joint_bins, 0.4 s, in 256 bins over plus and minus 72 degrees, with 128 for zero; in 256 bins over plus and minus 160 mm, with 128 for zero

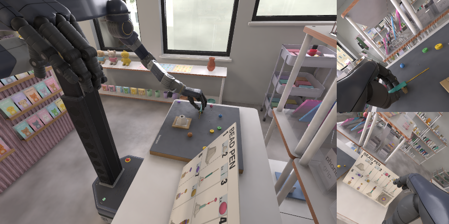R joints 93 97 -41 92 98 -101 6, 368 -445 477, 0 0 -100, 100 0 0, 96, tips 15 -12 123, 21 106 124, 4 106 125, -13 107 122, -28 104 102. L joints 69 38 -115 97 -29 -47 77, 529 156 47, 45 0 -89, -89 0 -45, 7, tips 15 -35 124, 24 -57 126, 6 -58 126, -10 -40 66, -21 -39 59. Torso joints 704. Base. Camera 602 -642 577, -26 78 -58, 96 29 -4

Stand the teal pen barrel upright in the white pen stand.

128 128 128 128 128 128 128 255 128 128 128 128 128 128 128 128 128 128 128 128 128 128 128 123 131 132 128 140 124 122 0 132 108 114 126 139 122 127 138 121 128 128 124 129 127 125 128 128 128 128
